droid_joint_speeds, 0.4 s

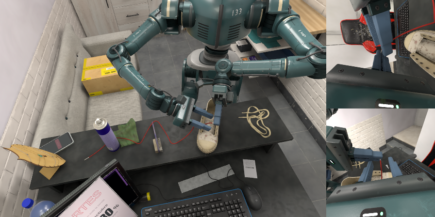R joints 74 40 -81 89 -45 40 -65, 524 -7 162, 9 93 -36, 100 -10 0, 44. L joints 90 22 -103 118 -161 89 3, 521 23 164, 91 -4 -41, -40 17 -90, 2. Torso joints 489. Base. Camera 951 -30 785, -59 -19 -79, -20 98 -9

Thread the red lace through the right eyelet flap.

[-0.01, 0.00, 0.00, -0.01, -0.01, 0.00, -0.01, 0.60, 0.00, 0.00, 0.00, 0.00, 0.00, 0.00, 0.00, 1.00, 0.000, 0.000, 0.000, 0.000]
